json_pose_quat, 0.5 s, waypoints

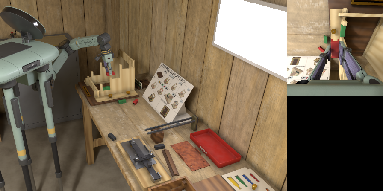R 561 -298 230, 12 -9 -99, 61 79 0, 21. Base. Camera -982 -1281 1051, 80 37 -48, 44 -90 4
{"arm": {"position": [0.561, -0.298, 0.230], "rotation": [0.070, 0.321, 0.944, -0.025], "gripper": 0.021}, "base": [0.000, 0.000, 0.000]}

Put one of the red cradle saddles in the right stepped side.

{"arm": {"position": [0.621, -0.298, 0.229], "rotation": [0.076, 0.331, 0.940, -0.028], "gripper": 0.012}}
